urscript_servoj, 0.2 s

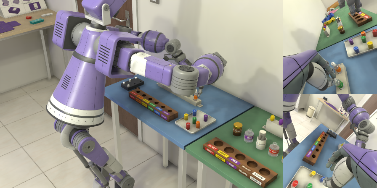R joints 91 86 -81 108 121 -66 -72, 364 -314 994, 0 0 -100, 10 100 0, 26, tips 15 26 124, 23 67 125, 6 67 125, -10 40 66. L joints 90 10 -86 76 74 -48 -5, 502 -140 916, 0 -1 -100, -34 94 -1, 0, tips 14 -40 124, 24 -52 125, 6 -50 124, -10 -41 63. Torso joints 478. Base. Camera -742 -1316 1868, 53 68 -51, 78 -63 -3
servoj([1.5960, 1.5034, -1.4201, 1.8921, 2.1170, -1.1557, -1.2635]) # right
rq_move(186) # right
set_thumb([0.015, 0.026, 0.124]) # right
set_index([0.023, 0.067, 0.125]) # right
set_middle([0.006, 0.067, 0.125]) # right
set_ring([-0.010, 0.040, 0.066]) # right
servoj([1.5685, 0.1700, -1.5067, 1.3274, 1.2917, -0.8383, -0.0918]) # left
rq_move(255) # left
set_thumb([0.014, -0.040, 0.124]) # left
set_index([0.024, -0.052, 0.125]) # left
set_middle([0.006, -0.050, 0.124]) # left
set_ring([-0.010, -0.041, 0.063]) # left
set_torso([0.478])
set_base([0.000, 0.000, 0.0000])

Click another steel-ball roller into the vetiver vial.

servoj([1.5978, 1.5011, -1.4184, 1.8883, 2.1179, -1.1588, -1.2635]) # right
rq_move(187) # right
set_thumb([0.015, 0.027, 0.124]) # right
set_middle([0.006, 0.068, 0.125]) # right
set_ring([-0.010, 0.041, 0.066]) # right
servoj([1.5509, 0.1699, -1.5154, 1.3120, 1.2857, -0.8283, -0.1057]) # left
set_thumb([0.016, -0.045, 0.122]) # left
set_index([0.023, -0.050, 0.124]) # left
set_middle([0.006, -0.049, 0.124]) # left
set_ring([-0.010, -0.041, 0.061]) # left
